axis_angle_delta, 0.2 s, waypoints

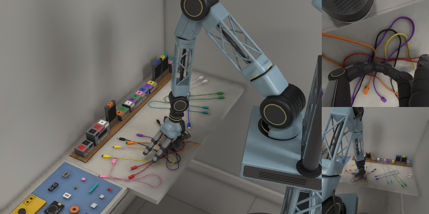R 526 -78 826, 12 11 -99, 56 81 16, 0, tips 0 -15 156, 30 120 161, 0 3 158, -30 122 160. Base. Camera 116 1435 2290, 22 -76 -61, -96 -27 -2

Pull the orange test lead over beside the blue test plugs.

position: 0.1 0.0 0.0; rotation: 0.83 -0.53 0.18 0.2; gripper: 0.0; thumb: 0.0 1.0 -0.4; index: 0.0 -0.8 0.6; middle: 0.0 -1.4 -0.9; ring: 0.0 -0.9 0.7
base: 0.0 0.0 0.0
